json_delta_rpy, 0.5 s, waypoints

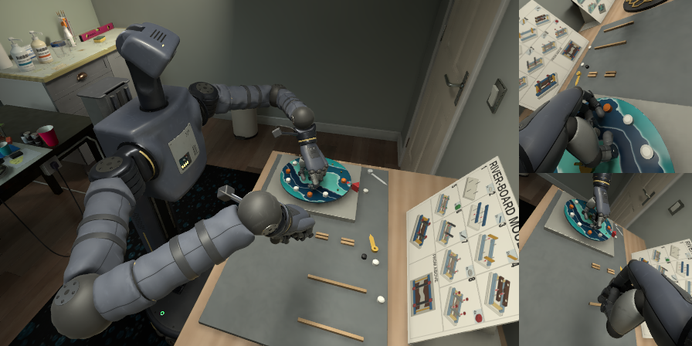R 506 -212 186, 0 0 -100, 34 94 0, 0, tips 21 44 80, 17 48 124, 6 44 75, -10 40 66, -23 39 60. L 491 114 70, -8 -7 -99, -68 74 0, 14, tips 17 -26 106, 17 -68 108, 6 -43 74, -10 -40 66, -21 -39 60. Base. Camera 609 -623 742, -28 72 -64, 95 32 -5

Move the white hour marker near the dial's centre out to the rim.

{"right": {"position": {"x": 0.0, "y": 0.1, "z": 0.0}, "thumb": {"thumb_x": 0.0, "thumb_y": 0.1, "thumb_z": -0.2}, "index": {"index_x": 0.1, "index_y": -0.4, "index_z": -0.1}, "middle": {"middle_x": 0.0, "middle_y": 0.0, "middle_z": -0.1}, "ring": {"ring_x": 0.0, "ring_y": 0.0, "ring_z": -0.1}, "little": {"little_x": 0.0, "little_y": 0.0, "little_z": -0.1}}, "left": {"position": {"x": 27.1, "y": 19.0, "z": 3.7}, "rotation": {"roll": 0.0, "pitch": 0.1, "yaw": 7.6}, "thumb": {"thumb_x": -0.8, "thumb_y": 0.9, "thumb_z": 0.2}, "index": {"index_x": -0.4, "index_y": -0.2, "index_z": 0.0}, "middle": {"middle_x": 0.0, "middle_y": 0.0, "middle_z": 0.2}, "ring": {"ring_x": 0.0, "ring_y": 0.0, "ring_z": 0.1}, "little": {"little_x": 0.2, "little_y": -0.3, "little_z": 0.3}}}
